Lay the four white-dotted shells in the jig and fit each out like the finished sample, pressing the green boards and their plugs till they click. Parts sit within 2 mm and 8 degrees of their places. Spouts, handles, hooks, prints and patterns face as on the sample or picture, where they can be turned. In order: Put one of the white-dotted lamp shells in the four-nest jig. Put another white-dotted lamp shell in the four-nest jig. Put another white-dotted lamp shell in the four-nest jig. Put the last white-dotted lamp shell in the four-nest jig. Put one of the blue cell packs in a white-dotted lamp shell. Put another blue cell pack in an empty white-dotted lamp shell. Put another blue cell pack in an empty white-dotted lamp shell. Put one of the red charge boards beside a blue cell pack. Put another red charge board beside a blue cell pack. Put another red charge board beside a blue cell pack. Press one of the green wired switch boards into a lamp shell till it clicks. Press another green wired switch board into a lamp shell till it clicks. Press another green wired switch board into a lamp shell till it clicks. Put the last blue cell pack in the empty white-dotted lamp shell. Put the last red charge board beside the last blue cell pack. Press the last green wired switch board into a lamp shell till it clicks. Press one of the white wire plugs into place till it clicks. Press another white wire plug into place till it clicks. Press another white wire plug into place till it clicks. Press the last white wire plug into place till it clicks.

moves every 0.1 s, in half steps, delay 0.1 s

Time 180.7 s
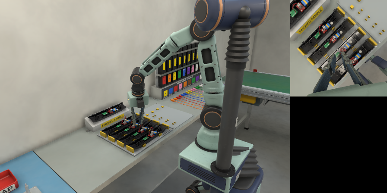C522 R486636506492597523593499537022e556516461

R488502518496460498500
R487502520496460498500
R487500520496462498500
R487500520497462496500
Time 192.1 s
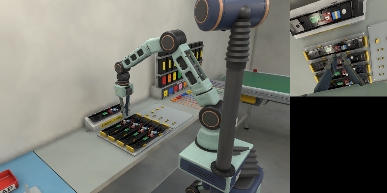C522 R468637533499600499563501578015e531530484

R500500500502394501500
R500500500502392501500
R500500500502390501500
R503500499499394502507
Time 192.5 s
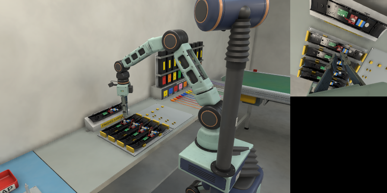C522 R468637533500600500491500600015e534530488

R517500489500422500500
R535500480500450500500
R544500473502460501500
R545504474503464499500
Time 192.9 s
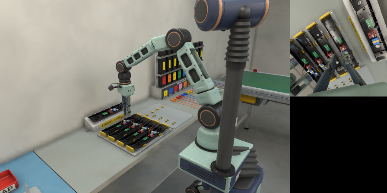C522 R473637530500600499441500581022e540527487

R537512477501470498500
R527518483498478499500
R515518492
R506512497500498500500
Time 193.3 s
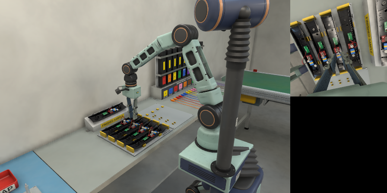C522 R480640526500600500426500567022e544524485

hold
hold
R499500502
hold
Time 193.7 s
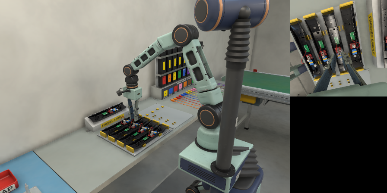C522 R481641525500600500426500567022e544524485

hold
hold
R499512502500494500500
R498524504500488500500
R498530504500490500500
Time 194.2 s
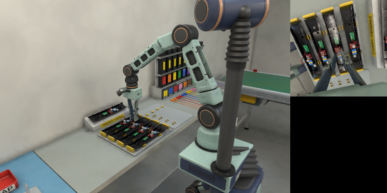C522 R480643526500600500424500565022e543525486

R499526502500494500500
R498522499
R501516498
R501510498
